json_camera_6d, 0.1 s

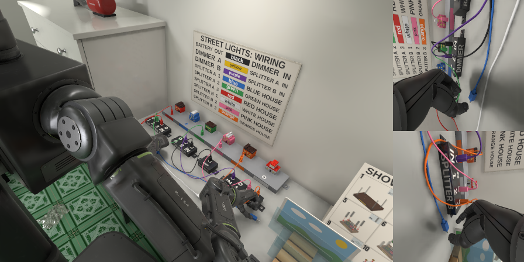R 193 278 736, 53 82 20, 58 -52 62, 15, tips 13 20 104, 12 59 105, 6 36 62, -8 34 55, -18 33 50. L -177 72 970, -44 23 87, -79 35 -50, 14, tips 12 -20 104, 13 -58 105, 5 -36 63, -8 -34 55, -18 -33 50. Base. Camera 701, 5 -78 -62
{"right": {"position": [0.193, 0.278, 0.736], "rotation": [-0.616, 0.218, 0.757, 0.580, -0.524, 0.623], "gripper": 0.015, "thumb": [0.013, 0.020, 0.104], "index": [0.012, 0.059, 0.105], "middle": [0.006, 0.036, 0.062], "ring": [-0.008, 0.034, 0.055], "little": [-0.018, 0.033, 0.050]}, "left": {"position": [-0.177, 0.072, 0.970], "rotation": [0.417, 0.908, -0.033, -0.795, 0.348, -0.497], "gripper": 0.014, "thumb": [0.012, -0.020, 0.104], "index": [0.013, -0.058, 0.105], "middle": [0.005, -0.036, 0.063], "ring": [-0.008, -0.034, 0.055], "little": [-0.018, -0.033, 0.050]}, "base": [0.000, 0.000, 0.000]}

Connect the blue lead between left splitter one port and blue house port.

{"right": {"position": [0.193, 0.278, 0.738], "rotation": [-0.617, 0.225, 0.755, 0.580, -0.518, 0.628], "gripper": 0.014, "thumb": [0.013, 0.021, 0.104], "index": [0.012, 0.058, 0.105], "middle": [0.005, 0.036, 0.062], "ring": [-0.008, 0.034, 0.055], "little": [-0.018, 0.033, 0.049]}, "left": {"position": [-0.177, 0.072, 0.971], "rotation": [0.417, 0.908, -0.032, -0.795, 0.348, -0.497], "gripper": 0.015, "thumb": [0.012, -0.020, 0.104], "index": [0.013, -0.059, 0.105], "middle": [0.005, -0.037, 0.063], "ring": [-0.008, -0.034, 0.055], "little": [-0.018, -0.033, 0.049]}, "base": [0.000, 0.000, 0.001]}
